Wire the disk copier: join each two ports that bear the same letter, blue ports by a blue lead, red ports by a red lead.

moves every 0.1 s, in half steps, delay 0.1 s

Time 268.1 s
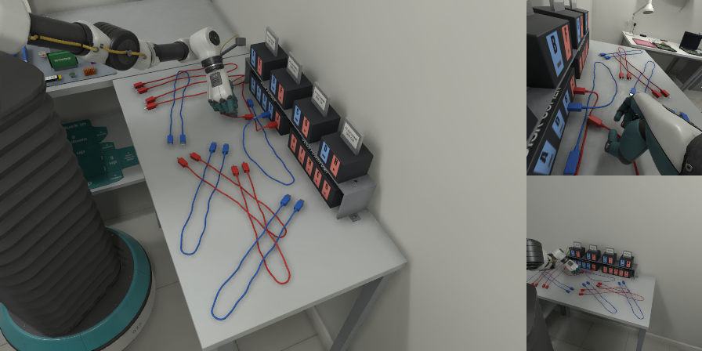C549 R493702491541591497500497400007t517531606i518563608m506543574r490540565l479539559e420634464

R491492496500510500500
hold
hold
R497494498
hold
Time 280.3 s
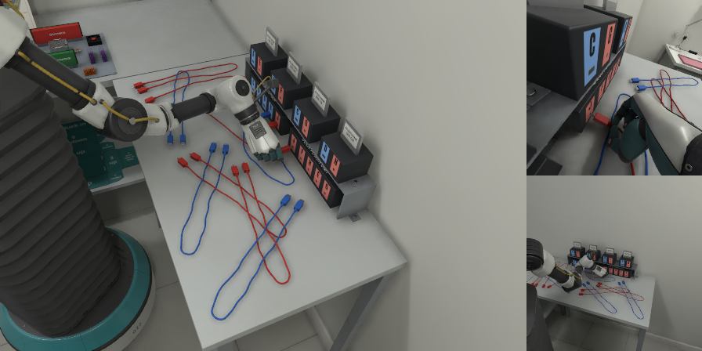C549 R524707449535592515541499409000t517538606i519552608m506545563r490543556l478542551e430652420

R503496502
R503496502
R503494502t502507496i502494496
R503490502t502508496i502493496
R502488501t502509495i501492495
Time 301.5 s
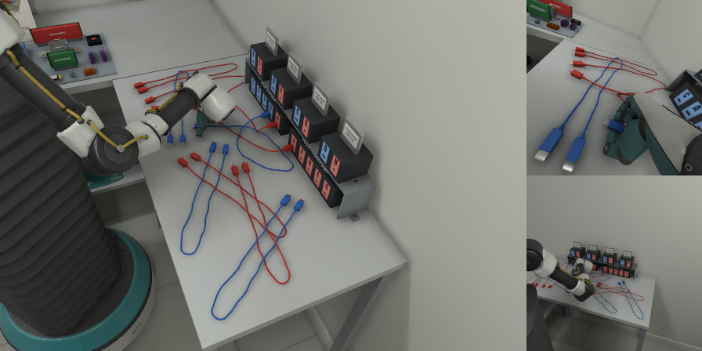C549 R465709477472596502493496600013t518527607i517565608m506545563r490543556l478542551e431651393

R497488501m500498507r500498504l501497506
R497470501m500500506r500498506l500499503
R504448498500506500500i500500499m500500505r500499505l500500502
R512432493501514503500r500499505l500500502
R522432488499526504500t500502500i501498499l501499503
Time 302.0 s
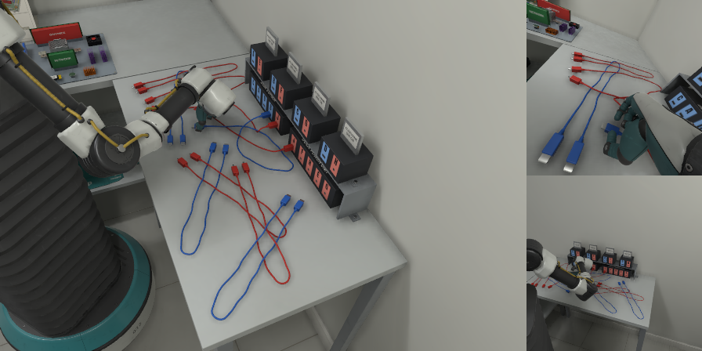C549 R466703477472596503496496600011t518528606i517565608m506543573r490540564l478540557e433649391

R532444485500538507500t500504499i501495499m500500498r500500499l501499500
R532456485501540506500t500501500i500499500m500501500r500501500l501500501
R524468489501532506500t500503499i500498499m500500499r500500499l500500499
R513480494501520503500t499499501i499501501m500500502r500500501l500500501
hold
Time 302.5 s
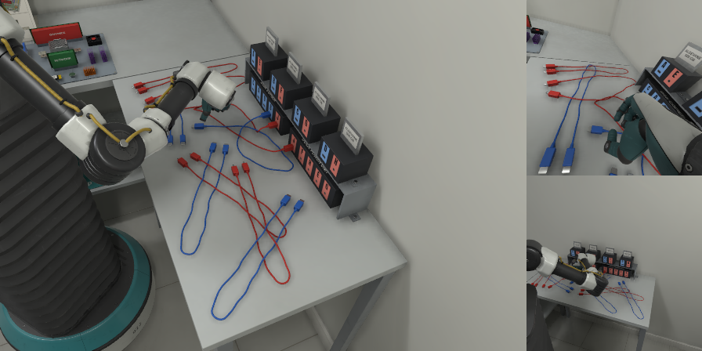C549 R473691474469595511524496597007t518531606i518563607m506544573r490540565l479539559e440637378

Ri500501501
hold
hold
B500499499
B498495496
B496487491
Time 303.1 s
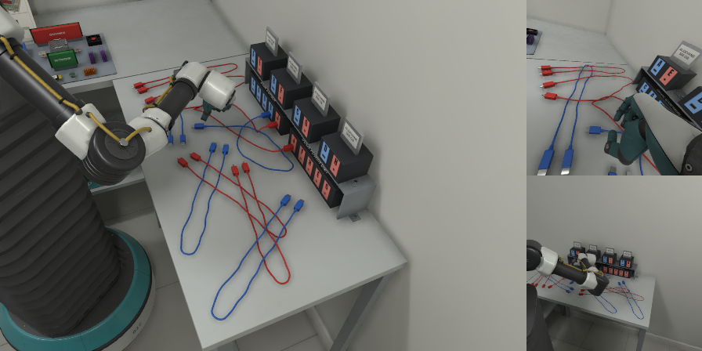C549 R473691474470595512526496596009t517530607i518564608m506543574r490540566l478539559e440636377

B493478484
B491471479
B489466476
B489465475
B489466475
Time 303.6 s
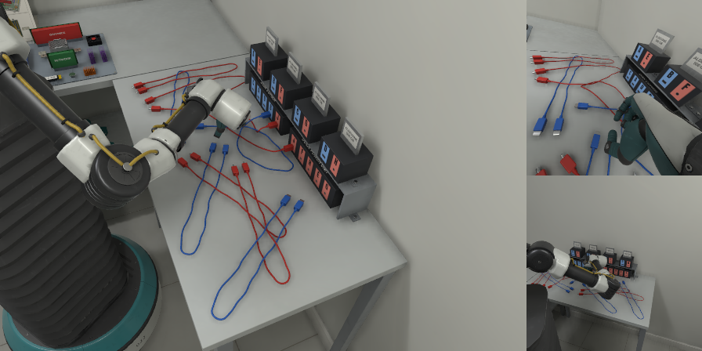C549 R486691455470594514532496595009t517530607i518564608m506543574r490540566l478539559e446636363

B491471478
B493477483
B496487490
hold
hold
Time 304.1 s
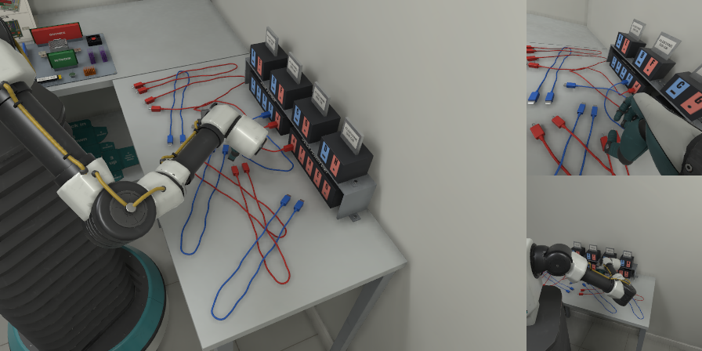C549 R496691436471594516538496592009t517530607i518564608m506543574r490540566l478539559e450636345

hold
hold
hold
hold
hold
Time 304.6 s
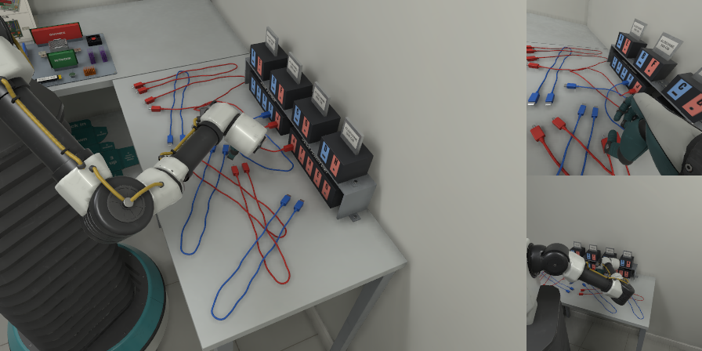C549 R495691437471595516538496592009t517530607i518564608m506543574r490540566l478539559e450636345

hold
hold
hold
R505502498500508500500
R513508491501518503500
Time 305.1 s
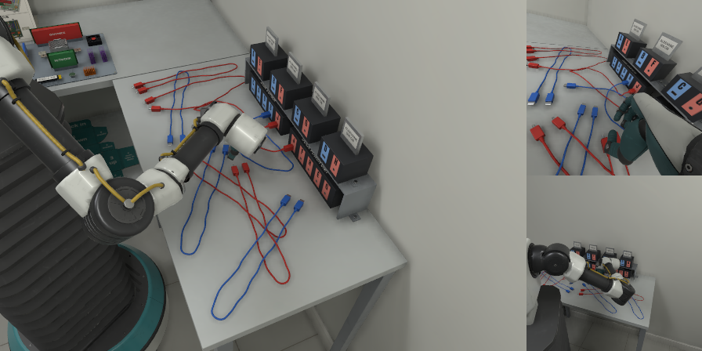C549 R495691437472595516538496592009t517530607i518564608m506543574r490540566l478539559e450636345

R523516485502530505500
R528520480502540505500
R533524478503546504500
R534526476505550504500
R533526478505548504500
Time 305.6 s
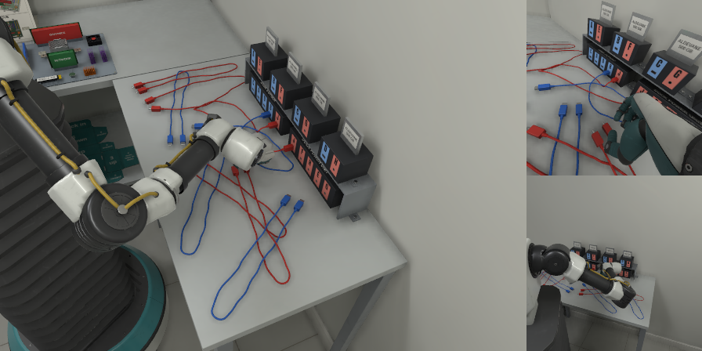C549 R503696433474593526565497576009t517530607i518564608m506543574r490540566l478539559e448636342

R530524479505544504500
R523518485503534504500
R516510490502524501500
hold
R502500501500506500500
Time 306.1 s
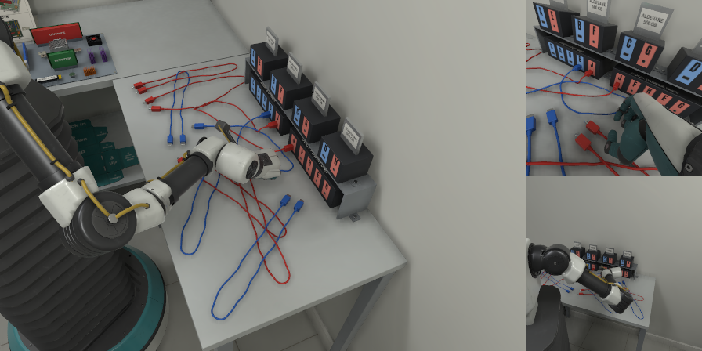C549 R509701429481591536584497553009t517530607i518564608m506543574r490540566l478539559e443641342

R499498502
R499498502500500500500
hold
hold
hold
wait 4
